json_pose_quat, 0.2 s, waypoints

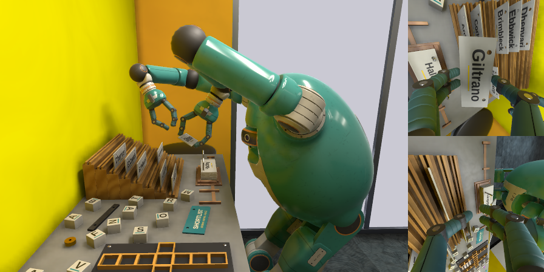R 440 -159 185, -49 22 -84, -86 6 51, 11, tips 0 -15 145, 12 14 147, -12 13 146. L 362 -65 155, 55 -1 -84, 81 -24 54, 54, tips 0 36 146, 12 -36 147, -12 -35 147. Base. Camera 367 946 414, -5 -97 -24, -100 6 -1
{"right": {"position": [0.440, -0.159, 0.185], "rotation": [0.116, 0.635, -0.720, -0.255], "gripper": 0.011, "thumb": [0.000, -0.015, 0.145], "index": [0.012, 0.014, 0.147], "middle": [-0.012, 0.013, 0.146]}, "left": {"position": [0.362, -0.065, 0.155], "rotation": [0.182, 0.755, 0.590, 0.222], "gripper": 0.054, "thumb": [0.000, 0.036, 0.146], "index": [0.012, -0.036, 0.147], "middle": [-0.012, -0.035, 0.147]}, "base": [0.000, 0.000, 0.000]}

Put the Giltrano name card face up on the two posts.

{"right": {"position": [0.448, -0.177, 0.178], "rotation": [0.083, 0.651, -0.730, -0.191]}, "left": {"position": [0.347, -0.066, 0.148], "rotation": [0.141, 0.754, 0.618, 0.173], "gripper": 0.052, "thumb": [0.000, 0.034, 0.145], "index": [0.012, -0.034, 0.147], "middle": [-0.012, -0.034, 0.146]}}
